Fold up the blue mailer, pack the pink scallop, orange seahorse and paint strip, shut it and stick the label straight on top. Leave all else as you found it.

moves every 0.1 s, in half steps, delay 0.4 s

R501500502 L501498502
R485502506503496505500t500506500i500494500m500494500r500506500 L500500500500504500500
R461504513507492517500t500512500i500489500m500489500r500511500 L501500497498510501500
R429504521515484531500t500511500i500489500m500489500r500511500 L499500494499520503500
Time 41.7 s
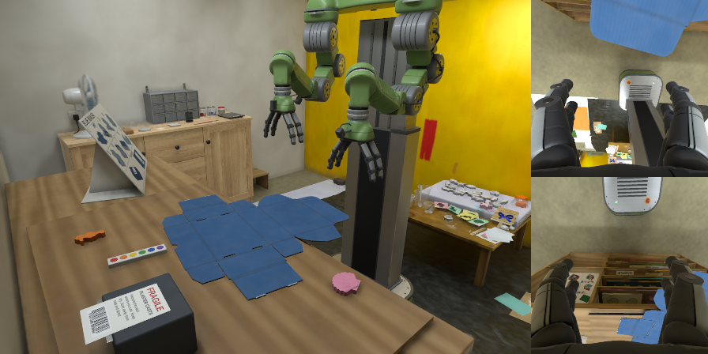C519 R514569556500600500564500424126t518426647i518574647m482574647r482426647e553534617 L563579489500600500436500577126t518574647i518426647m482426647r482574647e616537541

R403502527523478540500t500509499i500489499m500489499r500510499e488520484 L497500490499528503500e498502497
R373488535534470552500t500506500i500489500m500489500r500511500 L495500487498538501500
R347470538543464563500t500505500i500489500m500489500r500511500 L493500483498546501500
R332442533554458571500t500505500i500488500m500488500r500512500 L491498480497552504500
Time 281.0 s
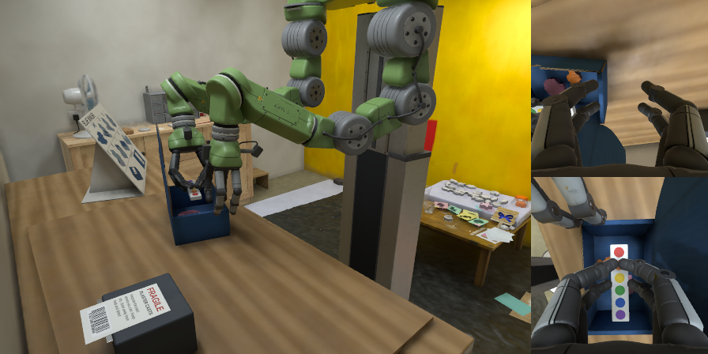C519 R451577458513593465406500467001t518490644i518507643m482520646r482480646e502538527 L472578432488599495538500407060t518538647i518462647m482462647r482537646e549544456

R501530502i500494497m500482493r500518493
R503550501t500499500i500501500m500486495r500514495
R503564501t500492503i500510504m500496499r500504499
R501562502i500510504
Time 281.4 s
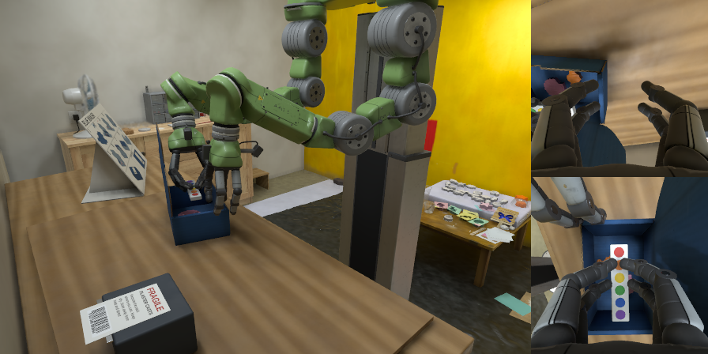C519 R451577458513593465406500467000t518492643i518506642m482519646r482481646e502538527 L472578432487599495538500407060t518538647i518462647m482462647r482537646e549544456

R501550502t500499501i500502501m500489497r500511497
R501536502t500507497i500491496m500482493r500518493
R503526501t500508496i500489495m500481493r500519493
R503512501m500482493r500518493
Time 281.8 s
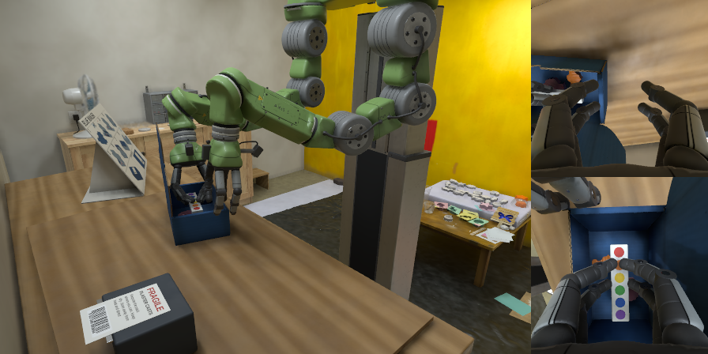C519 R451589458513593465406501466006t518488644i518510643m482520646r482480646e502542528 L472578432487599495538500407060t518538647i518462647m482462647r482537646e549544456

Rt500502499i500497499
Rt500495502i500506502m500491497r500509497
Rt500492503i500510504m500496499r500504499
Ri500510504
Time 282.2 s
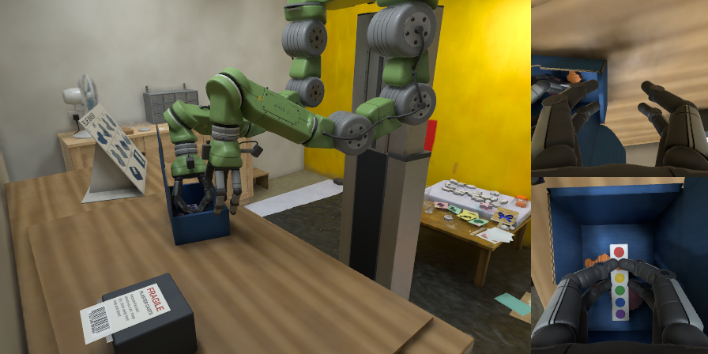C519 R451595458513593465406500467000t518492642i518505641m482519646r482481646e503545528 L472578432487599495538500407060t518538647i518462647m482462647r482537646e549544456

R504500503t500494502i500509503m500498500r500502500
R504498503t500492501i500510502m500503500r500497500
Rt500490501i500511501m500506500r500494500
R501498502t500492501r500494500
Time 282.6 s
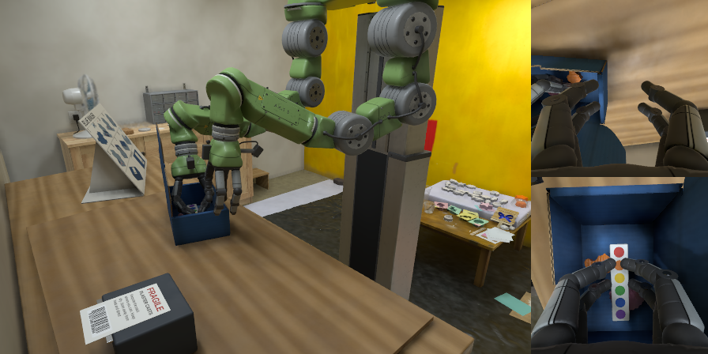C519 R451595458513593465406500467009t518487645i518511644m482520646r482480646e503545528 L472578432487599495538500407060t518538647i518462647m482462647r482537646e549544456

hold
R501494502
R503488501t500499500
R503476501
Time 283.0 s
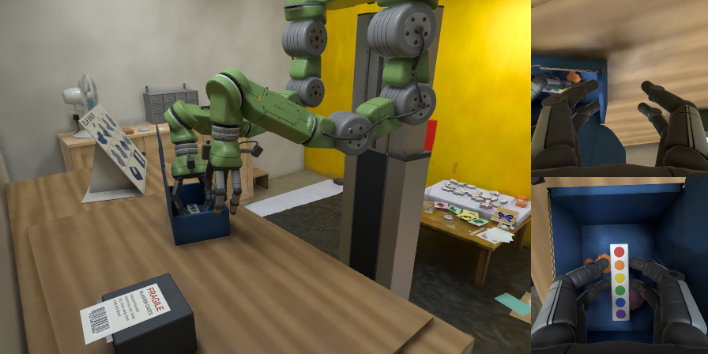C519 R451595458513593465406500467030t518477646i518523646m482524646r482477646e503545528 L472578432488599495538500407060t518538647i518462647m482462647r482537646e549544456

R503458501
R501444502
R500434500
R500434500
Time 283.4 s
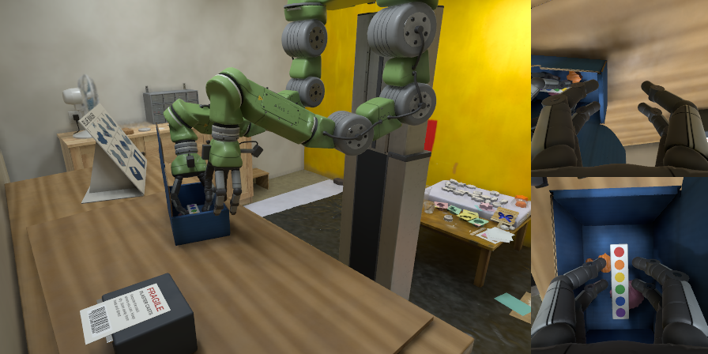C519 R451594458513593465406500467036t518474647i518526646m482526646r482474646e503545528 L472578432487599495538500407060t518538647i518462647m482462647r482537646e549544456

R503446501
R503462501
R503480501
hold
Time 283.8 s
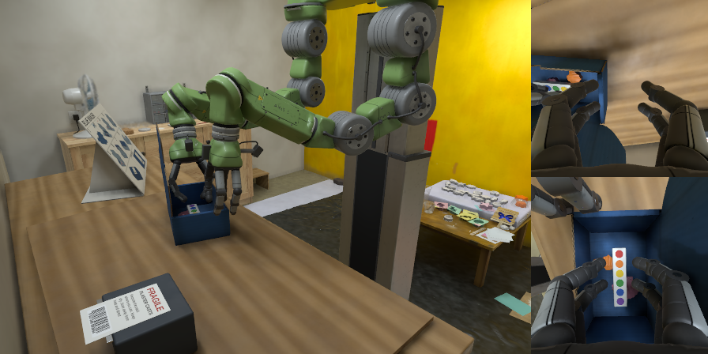C519 R451582458512593465406500467036t518474647i518526646m482526646r482474646e502541528 L472578432488599495538500407060t518538647i518462647m482462647r482537646e549544456

hold
hold
R501496506504494511500i500501500 L503494485501510502500t500494500i500506500m500506500r500495500
R503490510508486523500 L503488464503524505500t500489500i500511500m500511500r500489500
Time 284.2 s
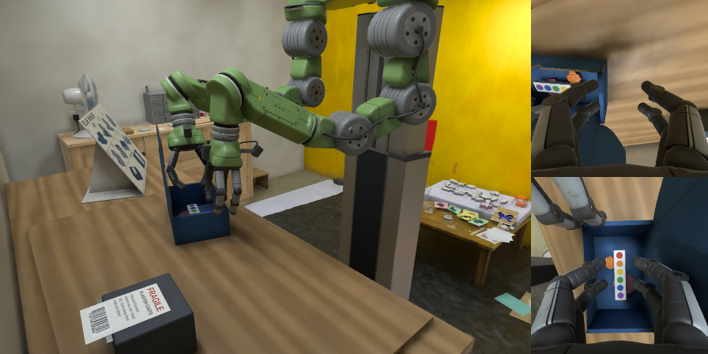C519 R451576458513593465406500467036t518474647i518526646m482526646r482474646e502537527 L472578432487599495538500407060t518538647i518462647m482462647r482537646e549544456

R504484516513476539500 L500480436503542510500t500496499i500506499m500505499r500495499
R505482518518468552500 L500474415505556513500t500498500i500501500m500501500r500499500
R503482521523462556500 L500470402506564515500t500497500i500503500m500504500r500497500
R498484522524458555500 L498468402506566515500t500495499i500506499m500506499r500495500
R494488522525456552500 L490466421505566513500t500491498i500514497m500513498r500487498
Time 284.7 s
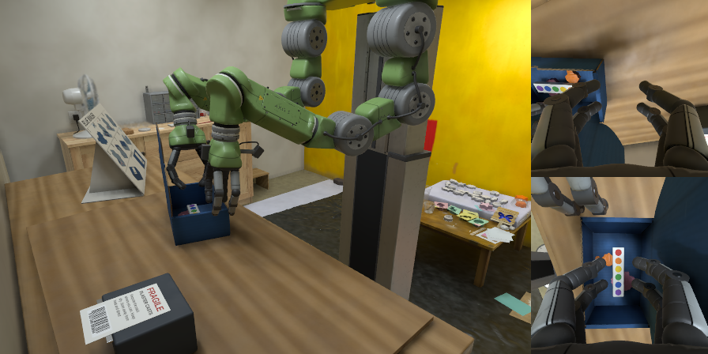C519 R451575459507594468407494462037t518474647i518527646m482526646r482474646e503538527 L472577429486599497530501405050t518533647i518467647m482466647r482534646e549544454

R489492522525456552500 L480464445504566516500t500499500i500502500m500502500r500498500
R486492524526454550500 L467462475504566516500t500496499i500504499m500504499r500496499
R484492525528452549500 L458460503504566516500t500503501i500495501m500496501r500504501
R483490528529452548500e526544526 L447456532504566516500i500496501r500503501e453440478
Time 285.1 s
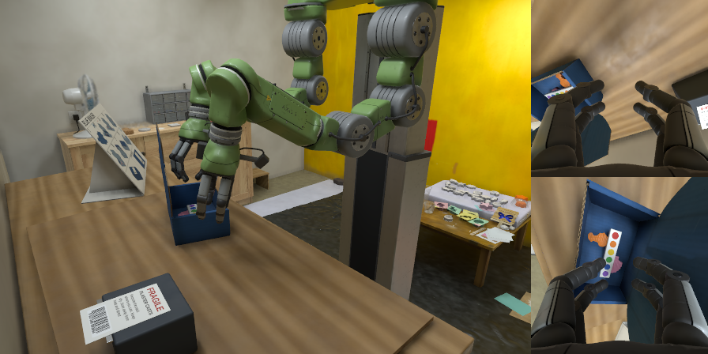C519 R450572463478595479427470438037t518474647i518527646m482526646r482474646e511543528 L471571410478597509488507401041t518528647i518472647m482472646r482529646e545541443

R483488530532452544500 L438454553506566515500
R482484533533450541500 L433454565506566515500
R481478536535448538500 L435456564503562514500e441442497
R482468542538446534500 L451466551504548511500e454448503
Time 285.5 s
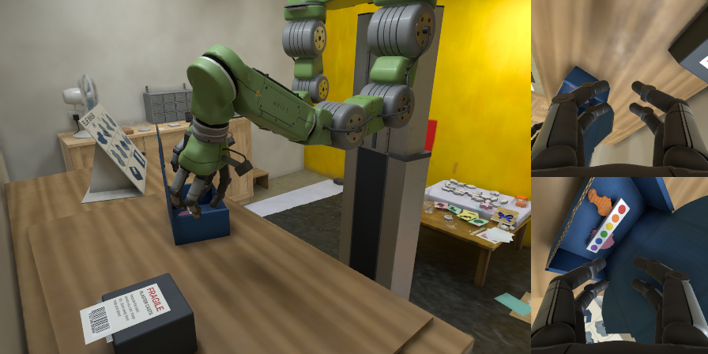C519 R446570467451586485464464414037t518474647i518527646m482526646r482474646e518551533 L465564404476594525443507418031t518524646i518477645m482477645r482524645e537533432

R484458548537444529500 L468474537502532508500e468460500
R479454549538442522500 L486488520501516506500e483484498
R473454545537440513500
R466460538535438501500
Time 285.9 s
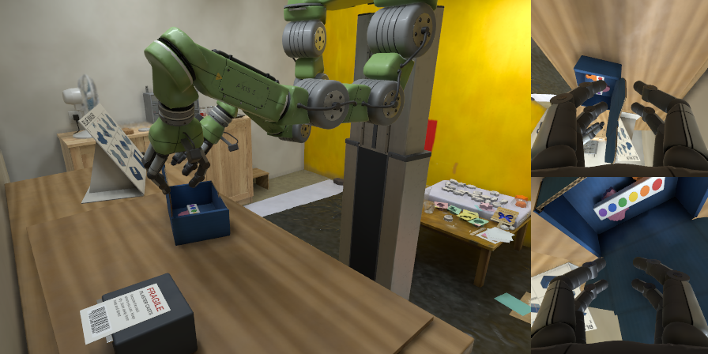C519 R442566474434573482506481402037t518474647i518527646m482526646r482474646e524558540 L452555415482590539412503452038t518527646i518473647m482474646r482527646e526520431

R462468531533436493500
R464472525527434487500
R467478523523432485500e417460478
R471484518520432482500
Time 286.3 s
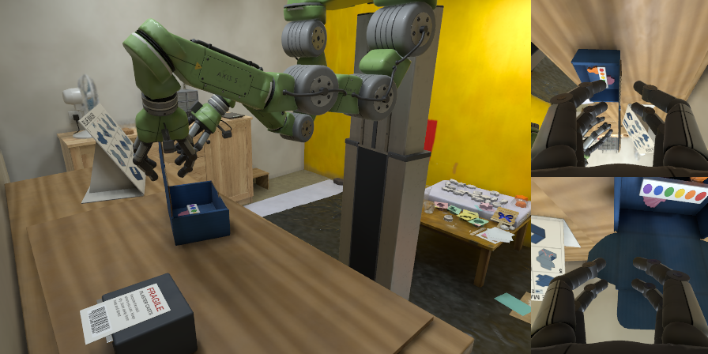C519 R437558483432568472546510412037t518474647i518527646m482526646r482474646e526558545 L447552420485589543406500467038t518527646i518473647m482474646r482527646e522515431

R472488516517430481500
R475492512513430481500
R477494508509436483500
R487496505505458488500
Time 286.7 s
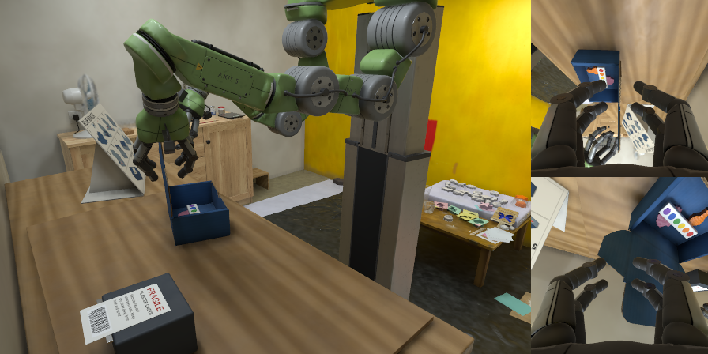C519 R431553488454579460581520445037t518474647i518527646m482526646r482474646e513551541 L447552420484589543406500466038t518527646i518473647m482474646r482527646e522515431

hold
R504500500
hold
hold
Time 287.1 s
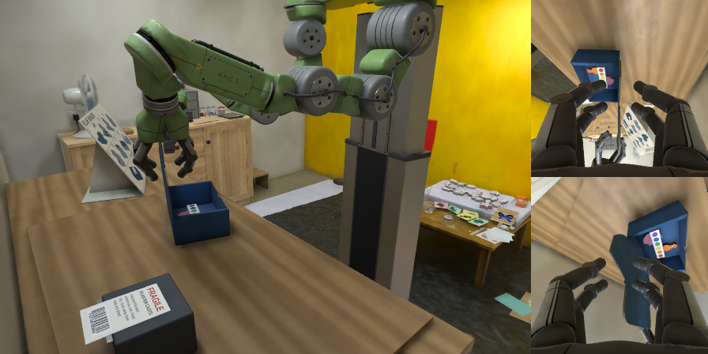C519 R425551490486587454599512491037t518474647i518527646m482526646r482474646e496539540 L447552420484589542406499466038t518527646i518473647m482474646r482527646e522515431

hold
R503500501
hold
hold
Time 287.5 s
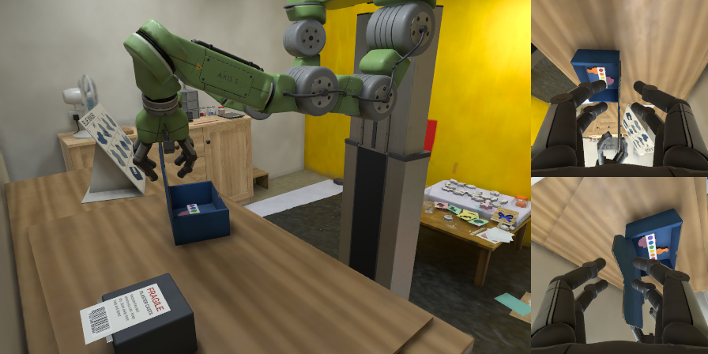C519 R425551490491588453600509498037t518474647i518527646m482526646r482474646e493537540 L447552420484589542406500466038t518527646i518473647m482474646r482527646e522515431

R504498500
hold
hold
R490502503503472494500
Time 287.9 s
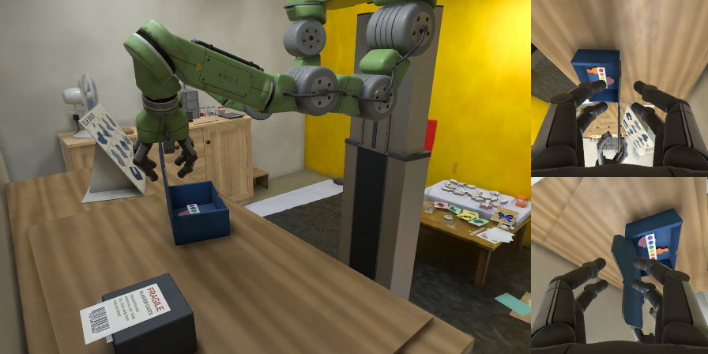C519 R425551490491588453600509498037t518474647i518527646m482526646r482474646e494537540 L447552420484589542406500466038t518527646i518473647m482474646r482527646e522515431

R479504503505446488500
R477502504504446486500
R486502503503462489500
R495500503502480495500
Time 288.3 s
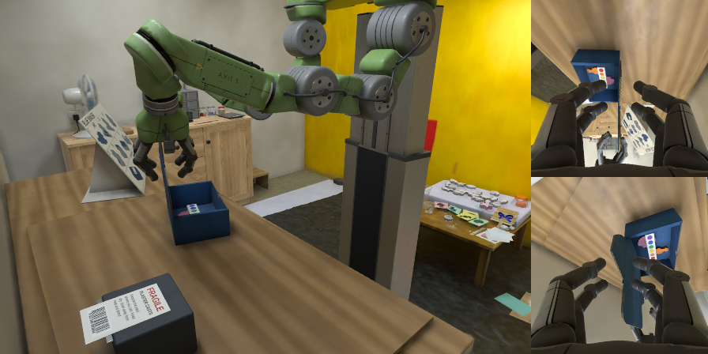C519 R425551490491588453600509498037t518474647i518527646m482526646r482474646e494537539 L447552420484589542406500466038t518527646i518473647m482474646r482527646e522515431

Re497478499
Re503486501 Le496502497
hold
R503498501 L503498501
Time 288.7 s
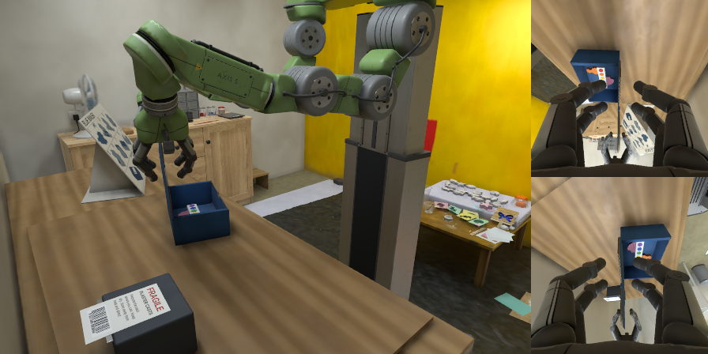C519 R422552491514589457595500531037t518474647i518527646m482526646r482474646e482526538 L447552420484589542406500466038t518527646i518473647m482474646r482527646e522515431

R502502499t500503500i500498500m500498500r500502500 L501502502t500498500i500503500m500502500r500497500
R504510495t500505500i500496500m500495500r500504500 L499510507t500495500i500505500m500504500r500495500
R508522491t500505500i500496500r500504500e506514494 L501522513i500505500
R514532488501500502500t500505500i500496500m500496500r500504500e512518498 L501532518500502500500t500495500i500505500m500504500r500495500
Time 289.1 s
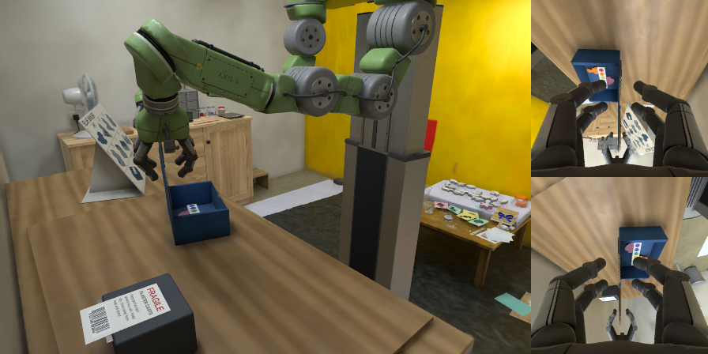C519 R422552491515589457594500534037t518474647i518527646m482526646r482474646e482523538 L447552420484589542406500466038t518527646i518473647m482474646r482527646e522516431

R516536484499500503500t500505500i500496500m500496500r500504500e513528495 L501534522t500495500i500505500m500504500r500495500e496516505
R514534485t500505500i500496500m500496500r500504500e505520497 L501534522t500495500i500505500m500504500r500495500e501524511
R510528490t500505500i500496500m500496500r500504500 L500528516499500503500t500495500i500505500m500504500r500495500
R506516494t500505500i500496500m500496500r500504500 L499516510t500495500i500505500m500504500r500495500
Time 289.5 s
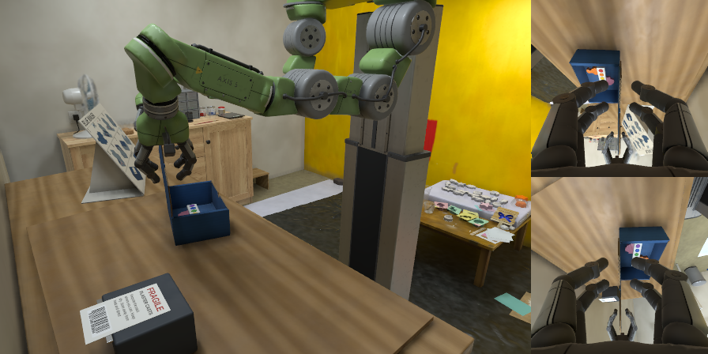C519 R422555490516589457594500534030t518478647i518524646m482523646r482476646e483524537 L447555421484589542406500466030t518523646i518477647m482477646r482523646e522518432

Rt500505500i500496500m500496500r500504500 Lt500495500i500505500m500504500r500495500
R504500500t500505500i500496500m500496500r500504500 Lt500495500i500505500m500504500r500495500
Rt500505500i500496500m500496500r500504500 Lt500495500i500505500m500504500r500495500
Rt500505500i500496500m500496500r500504500 Lt500495500i500505500m500504500r500495500
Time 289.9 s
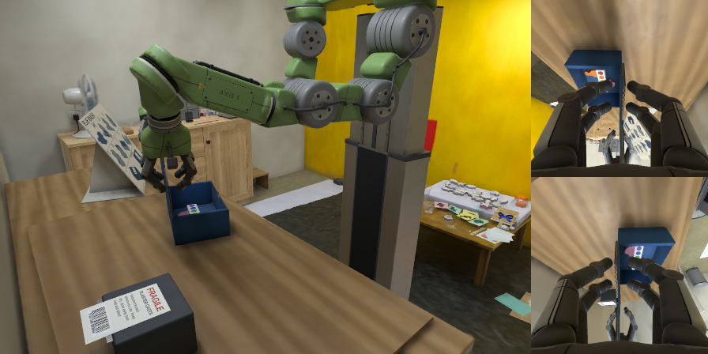C519 R424562487515589457594501534020t518484647i518520646m482518646r482481646e486528537 L446562425484589542406499467019t518517646i518483647m482481646r482517646e523523434

Rt500499500i500496500m500495500r500504500 Lt500495500i500505500m500504500r500495500
Rt500498500i500496500m500495500r500504500 Lt500495500i500505500m500504500r500495500
R503498501500502500500t500498500i500496500m500495500r500504500 L504498500500498500500t501500500i500505500m500504500r500495500
R505498502500512500500i500496500m500495500r500505500 L506500503500488500500t500501500i500501500m500504501r500499500
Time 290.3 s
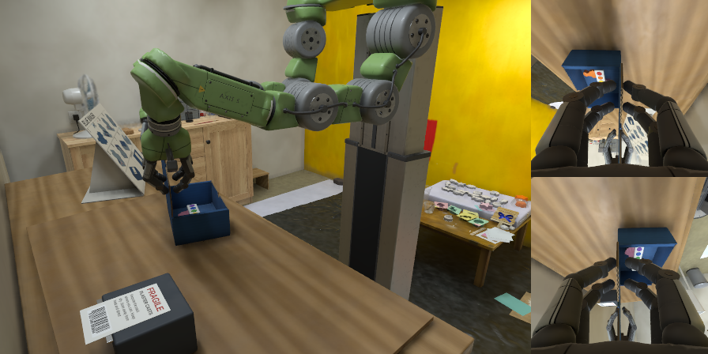C519 R425563486515589457594501534009t518490647i518515646m482514646r482485646e486529537 L446562426484589542406499467007t518511646i518488647m482486646r482512647e523524435

R508498502500524500500i500496500m500499500r500505500 L510500506500476500500i500501499m500504500r500500499
R515498503500542500500i500495500m500501500r500505500 L517500509500460500500t500495498i500506497m500503498r500494497
R523498503500556500500i500498500m500498499r500501499 L520500512500444500500t500488495i500515493m500512494r500485493
R526498501498564501500t500508497i500492496m500488495r500509496 L520500514501434502500t500483491i500523488m500520489r500477488
